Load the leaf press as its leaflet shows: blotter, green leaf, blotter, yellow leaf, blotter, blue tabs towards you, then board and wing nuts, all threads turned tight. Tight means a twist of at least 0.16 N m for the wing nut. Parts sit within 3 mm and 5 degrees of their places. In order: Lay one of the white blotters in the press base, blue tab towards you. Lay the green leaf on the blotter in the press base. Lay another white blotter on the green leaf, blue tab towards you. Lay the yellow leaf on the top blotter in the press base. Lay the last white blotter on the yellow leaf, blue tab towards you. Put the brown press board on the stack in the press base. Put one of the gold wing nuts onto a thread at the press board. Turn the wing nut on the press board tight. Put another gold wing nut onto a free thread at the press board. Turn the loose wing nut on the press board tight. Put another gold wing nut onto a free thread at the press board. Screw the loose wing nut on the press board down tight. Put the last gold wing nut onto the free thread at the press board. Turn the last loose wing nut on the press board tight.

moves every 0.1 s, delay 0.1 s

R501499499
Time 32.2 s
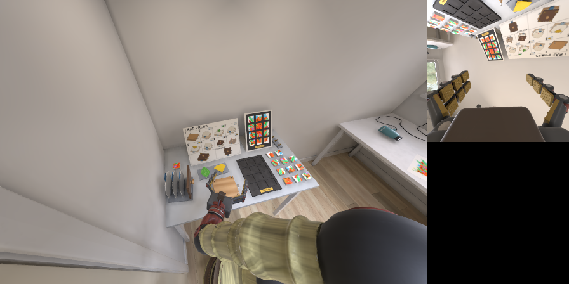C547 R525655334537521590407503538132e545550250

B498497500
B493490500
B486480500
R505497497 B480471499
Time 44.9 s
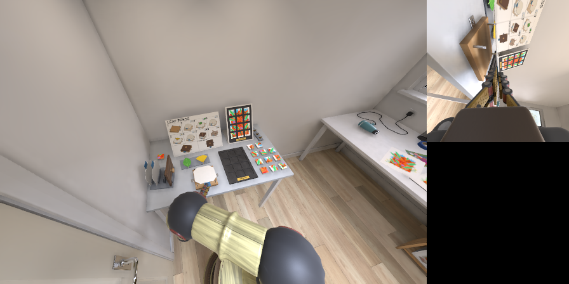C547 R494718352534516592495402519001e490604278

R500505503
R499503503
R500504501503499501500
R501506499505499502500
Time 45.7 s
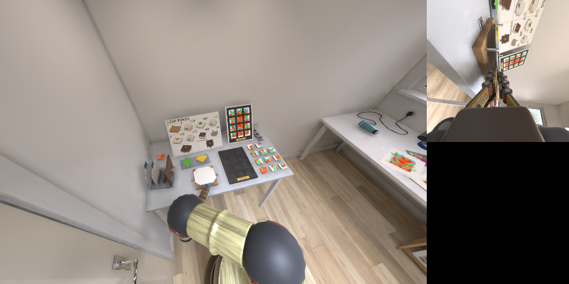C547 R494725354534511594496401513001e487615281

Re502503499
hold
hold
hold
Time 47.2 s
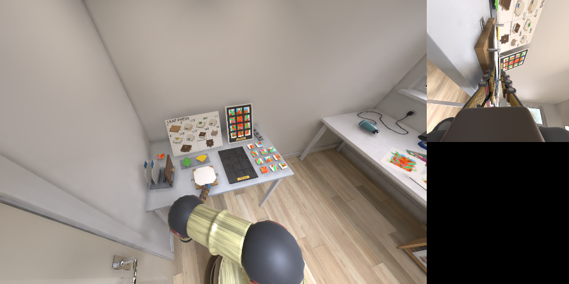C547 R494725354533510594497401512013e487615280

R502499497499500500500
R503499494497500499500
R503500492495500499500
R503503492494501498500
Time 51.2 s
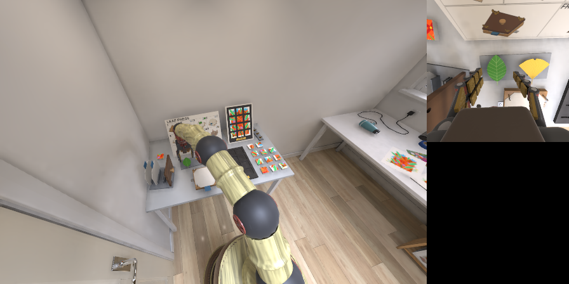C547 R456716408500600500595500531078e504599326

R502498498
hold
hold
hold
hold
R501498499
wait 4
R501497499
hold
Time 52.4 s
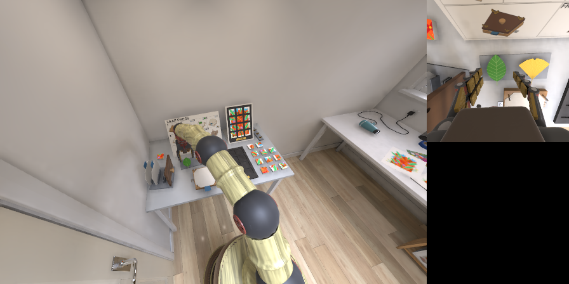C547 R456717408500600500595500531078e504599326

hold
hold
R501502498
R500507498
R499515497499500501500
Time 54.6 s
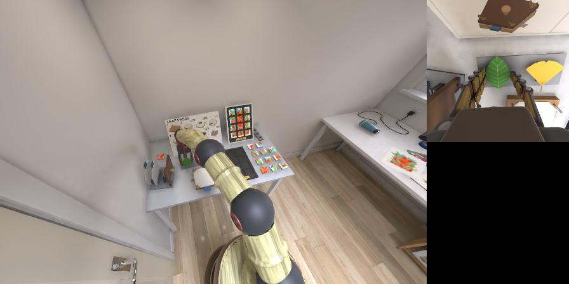C547 R455728407500600500595501530063e502606328

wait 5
R501496499
R501495499
R501492499
R501490498
R501490499
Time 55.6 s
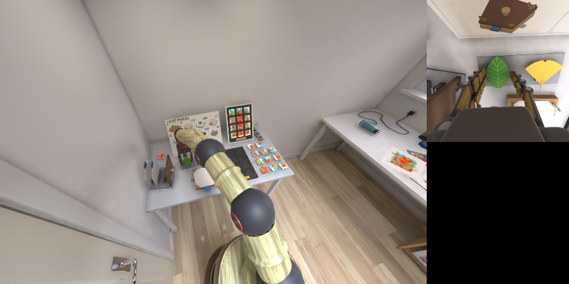C547 R455726407500600499595501530063e503605328

R501493499
hold
hold
hold
R503496497
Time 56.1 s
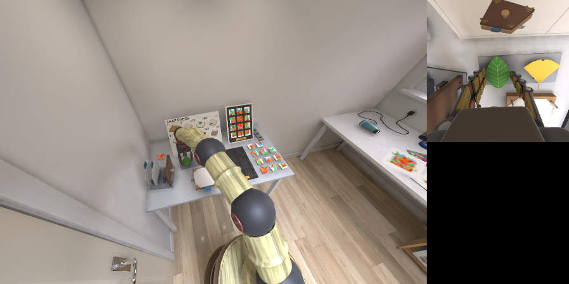C547 R455725407500600499595501530063e503604328

R505493495
R509489492
R514486489
R520485484500501500500
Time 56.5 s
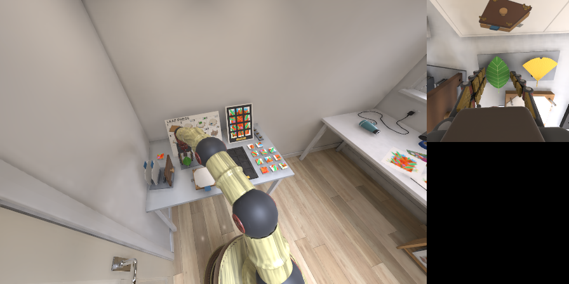C547 R457723405500600500595501530063e504601326

R525485480
R528488477500501500500
R531491475
R533495473500502499500
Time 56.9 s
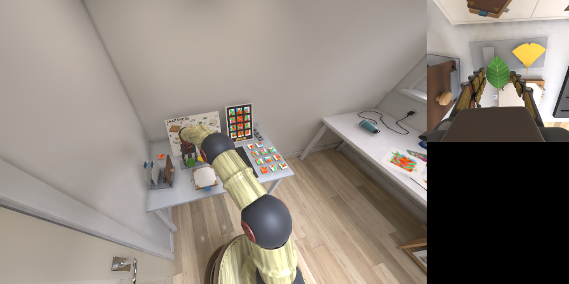C547 R466717398499600500596501529063e510590320

R534496472
R534496472499501499500
R533496473499501499500
R529497477
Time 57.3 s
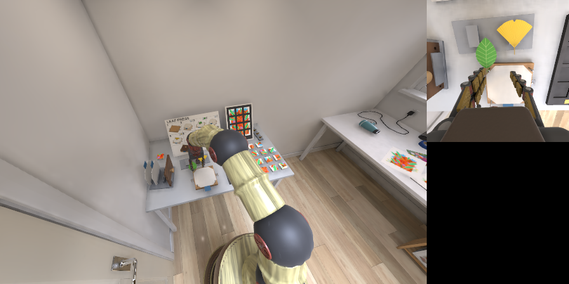C547 R480716387500600501596500527063e517580313

R523498481499501500500
R516497488
R510498492500501499500
hold
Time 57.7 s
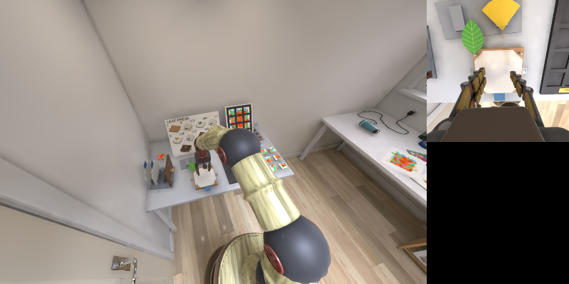C547 R489716379499600500597501526063e522575309

hold
R501498499
hold
R501498500500500500515
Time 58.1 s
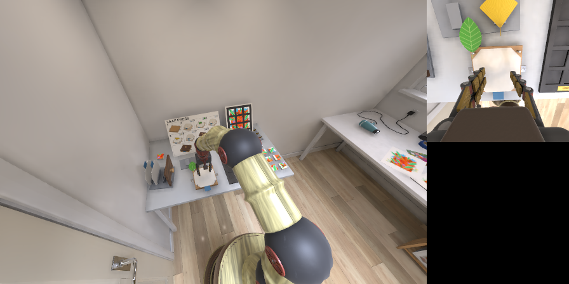C547 R490716378500600500597499525063e523575308

R497498503500501501500
R491498507500502501500
R482499515500504500500
R474500523500506500500
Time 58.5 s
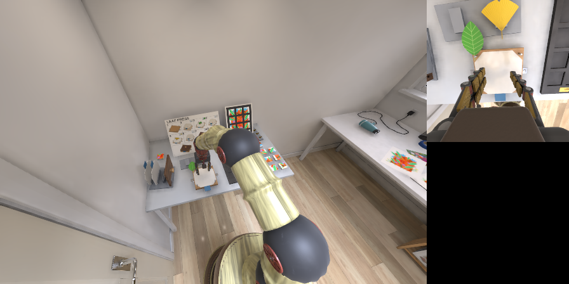C547 R487716381500600500597500523063e521576309

R468501528500508500500
R466501529500508501500
R468500527500507501500
R472499524500507501500
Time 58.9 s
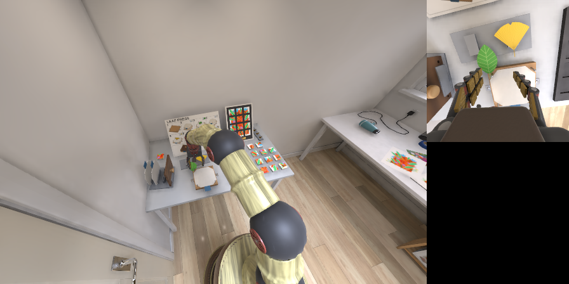C547 R474717393500600499599500512078e514584317

R480498517501505501500
R488499510501503501500
R495498504
hold
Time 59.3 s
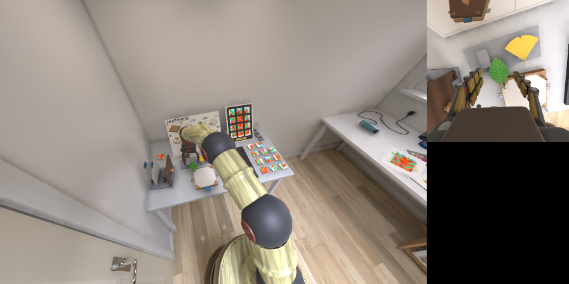C547 R466717400500600499600500506078e510591322

hold
hold
hold
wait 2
R502502498500497500500
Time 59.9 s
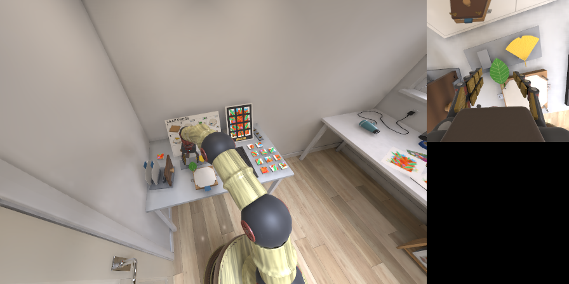C547 R466717400500600500600500506078e509591322

R503507496500494500500
R505514493500490500500
R505518492501488500500
R504517493501491500500
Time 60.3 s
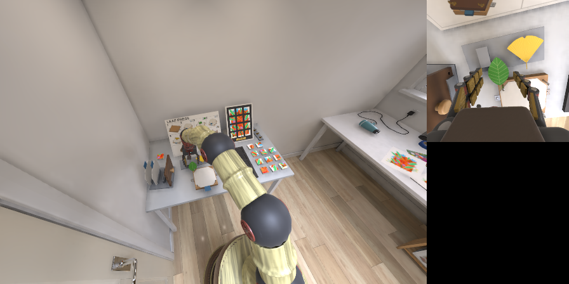C547 R467722398500600499599500517078e509592322

R502512496500495500500
R501507498
R501504499
hold
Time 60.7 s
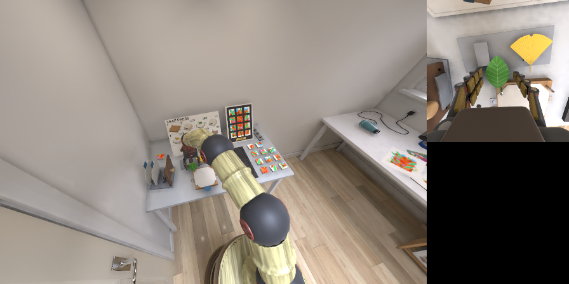C547 R467728397500600500597500523078e509595323

hold
hold
R501498499500500500484
hold
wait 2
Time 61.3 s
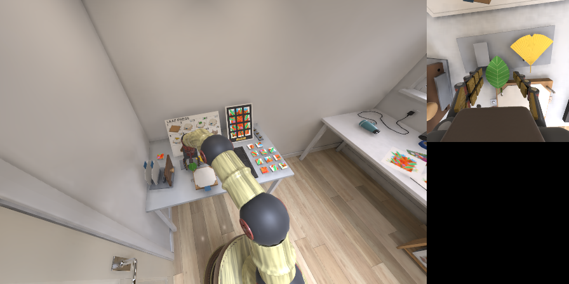C547 R467728397500600499597500523078e508595323

hold
hold
hold
hold
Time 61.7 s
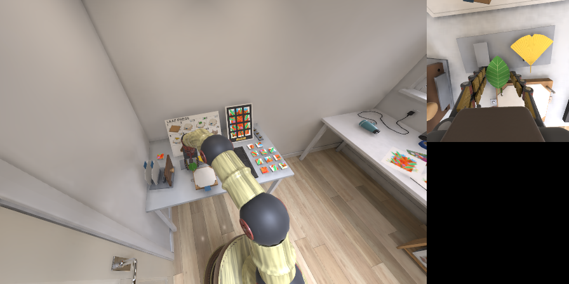C547 R467728397500600500597500523063e508595323

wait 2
R501494499
R502489499
R502481498
R504476496
R511476489
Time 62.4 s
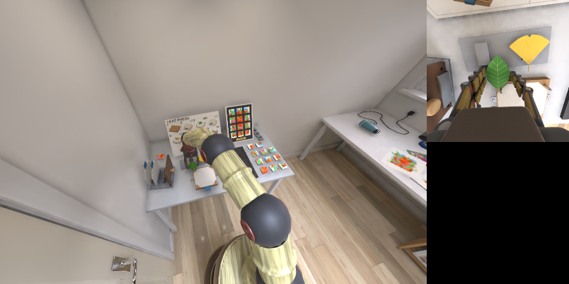C547 R467724397500600500597500523063e509593322

R521482481
R531491472
R536495468501499500500
R537497466
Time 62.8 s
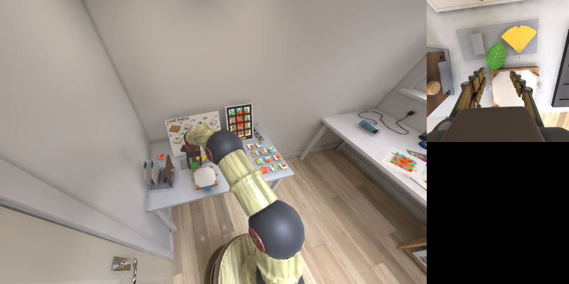C547 R475717390500600500597500523062e515583316

R535497468
R526498476
R516499485499500499500
R508499494
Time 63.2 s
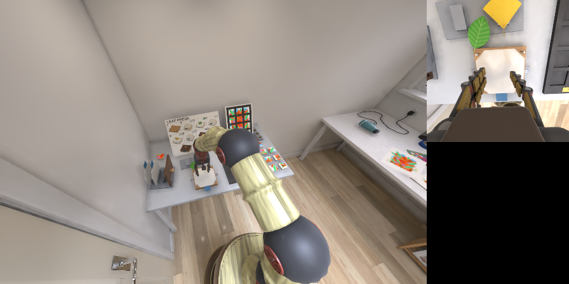C547 R488717378499600501597501524062e521575308

R503498498
hold
hold
R498498503500501500513
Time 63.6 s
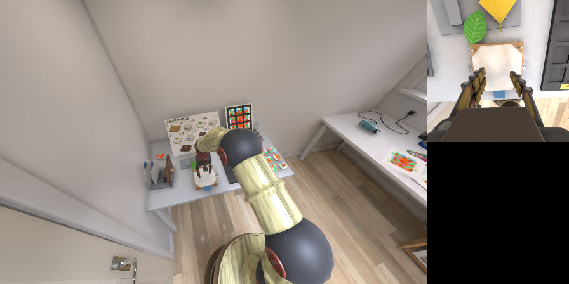C547 R490717376500600500597500524062e522574307

R493498509500504500500
R485499518500508500500
R478499525500511500500
R473500530500514500500
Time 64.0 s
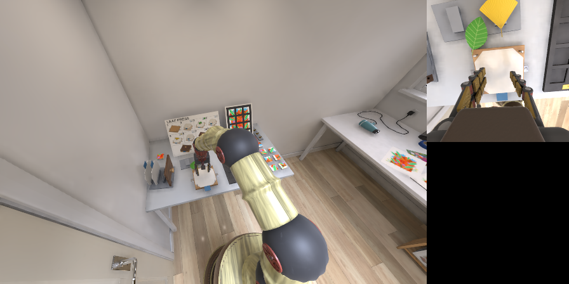C547 R486717381500600500598500518062e520577310

R472501533500515501500
R473503531500514501500
R477503528501512501500
R484502519501509501500
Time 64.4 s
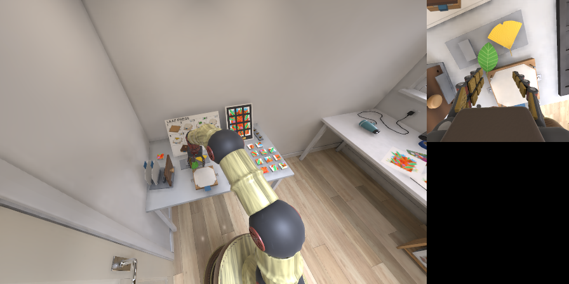C547 R475718394501600499600499498075e514586319

R491500511501506501500
R496498505
hold
hold
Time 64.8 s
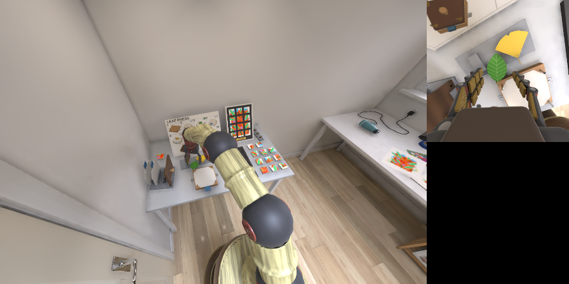C547 R470719400500600500599500488075e511591322

hold
hold
hold
R496499502500496500471
R489500506500490500500
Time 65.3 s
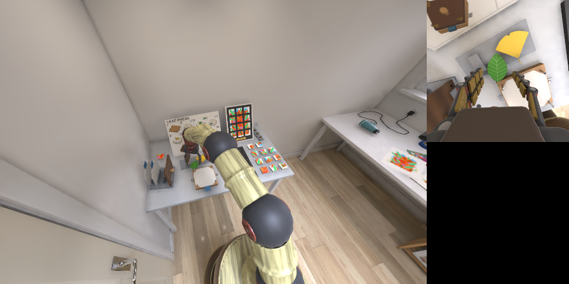C547 R470719400500600500599500488075e511591322

R480503511500483500500
R474505515500478500500
R473507515501477500500
R477508514501480500500
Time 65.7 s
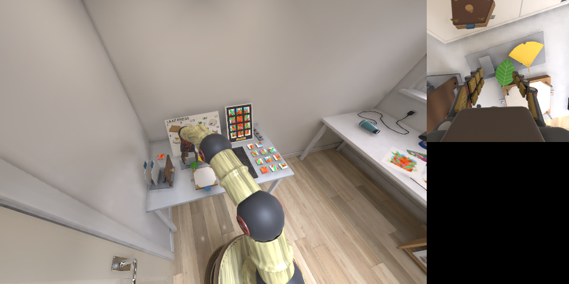C547 R462721405500600499599500511072e506598326

R487510508501487500500
R495513503
R500511499501499501500
R502507498
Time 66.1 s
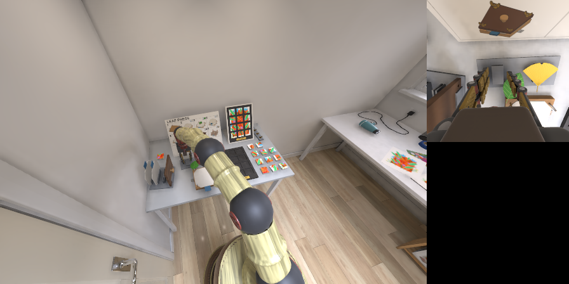C547 R455726409501600500595499531046e502606329

R502503499
hold
hold
hold
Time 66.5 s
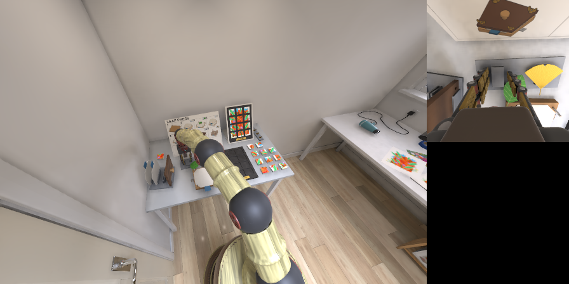C547 R455729409500600500595500531046e502607330

R501497498500500500483
hold
R501498499
hold
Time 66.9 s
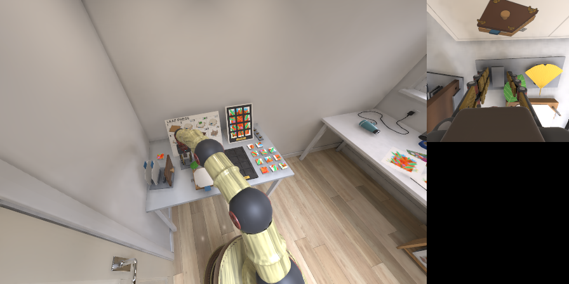C547 R455729409500600500595500531044e502607330

hold
hold
hold
R499498499500501500500
R497498500500502500496
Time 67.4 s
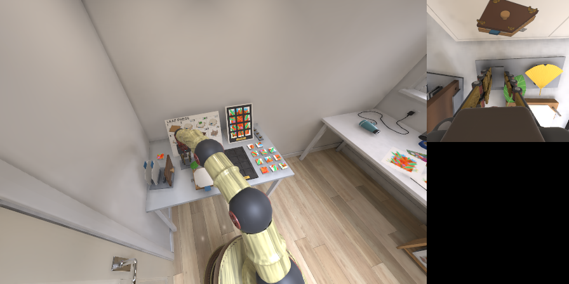C547 R455729409501600500595499531031e502607330

R494498501500504501500
R493498501500506501500
R491498501500506500500
R491497501500506500500
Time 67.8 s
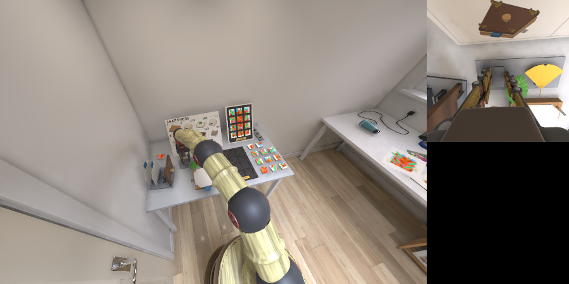C547 R453729410500600500597500525031e500609330

R492497502500506501500
R493498502500506501500
R495498501500505500500
R497498499
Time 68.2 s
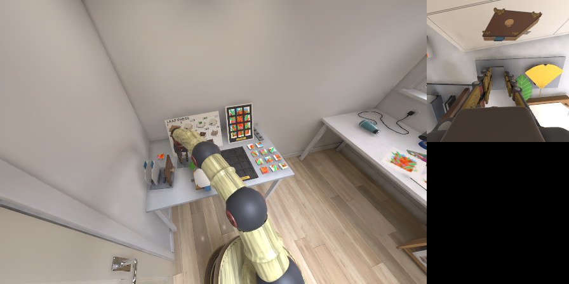C547 R449729411500600500599500516031e499612331

R499498499
hold
hold
hold
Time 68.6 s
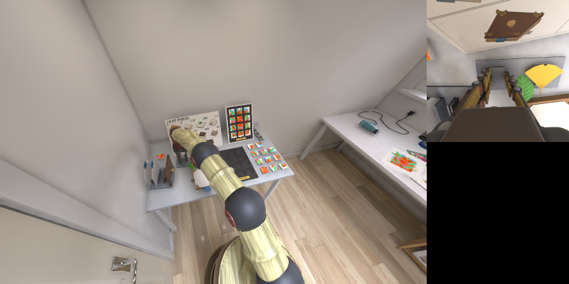C547 R448729411501600500599500514031e498613331

R501497497500498500500
R502497496500495500500
hold
hold
hold
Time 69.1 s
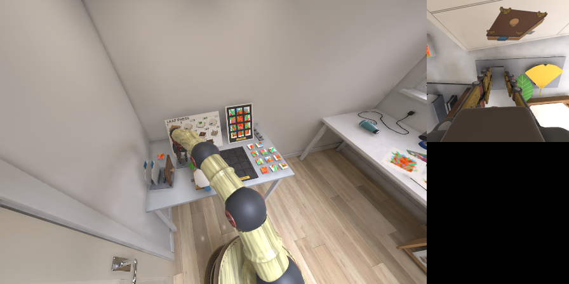C547 R448729410500600500598500519031e498612330

R501498498501500500535
R501497498
R501497498500501500500
hold
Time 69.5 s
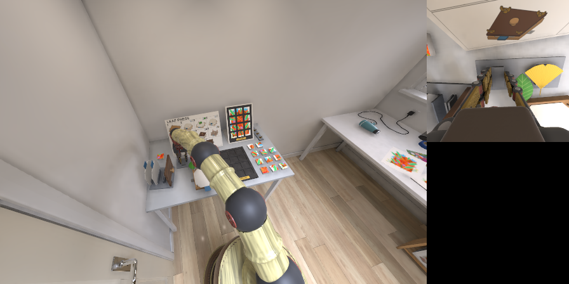C547 R448729410500600500598500519034e498611330

R501496499500500500500
R502492499500499500500
R504487497
R508485495499500500500
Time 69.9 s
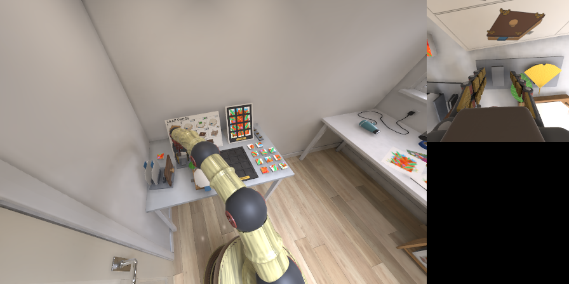C547 R448727410501600500598500519066e498611330

R517488492498500500500
R525493489497500500500
R529497486496500499500
R529497486496501499500
